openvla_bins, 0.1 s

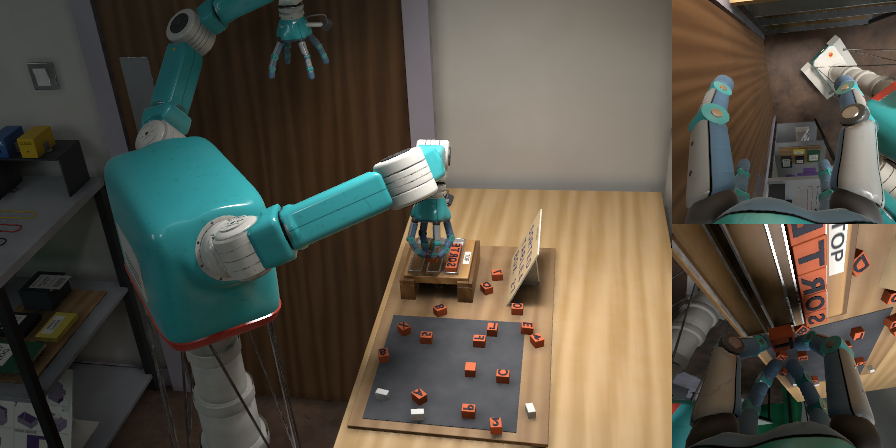R 203 65 1796, -1 98 20, 22 19 -95, 24, tips 0 -25 123, 23 0 122, 0 13 118, -13 0 118. L -91 -386 2043, 11 86 50, 44 41 -80, 126, tips 0 73 123, 73 0 123, 0 -73 123, -73 0 123. Base. Camera 1092, -11 -86 -50

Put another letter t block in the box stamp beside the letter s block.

128 128 128 128 128 128 19 128 128 128 128 127 128 128 128 128 128 128 128 128 128 128 128 128 128 255 128 128 128 128 128 128 128 128 128 128 128 128 128 128 128
